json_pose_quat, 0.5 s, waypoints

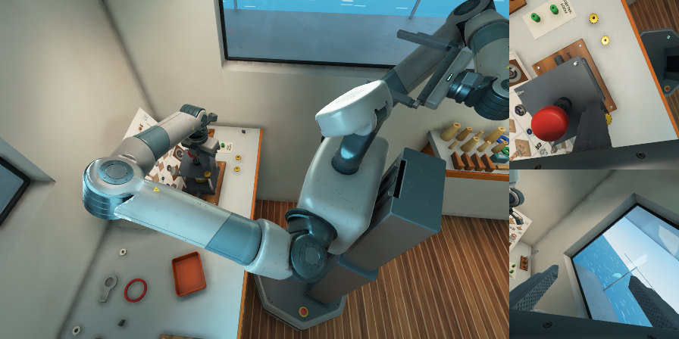R 55 -268 1406, 95 -30 -8, -17 -72 67, 128. L 508 20 992, 0 0 -100, -100 -5 0, 0. Base. Camera 86 430 1783, 26 -50 -82, -89 -45 0
{"right": {"position": [0.055, -0.268, 1.406], "rotation": [0.336, 0.717, 0.157, 0.590], "gripper": 0.128}, "left": {"position": [0.508, 0.020, 0.992], "rotation": [0.000, 0.726, -0.688, -0.002], "gripper": 0.000}, "base": [0.000, 0.000, 0.000]}

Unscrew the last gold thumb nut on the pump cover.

{"right": {"position": [0.056, -0.267, 1.406], "rotation": [0.336, 0.717, 0.158, 0.590]}, "left": {"position": [0.502, 0.025, 0.992], "rotation": [0.001, 0.726, -0.688, -0.002]}}
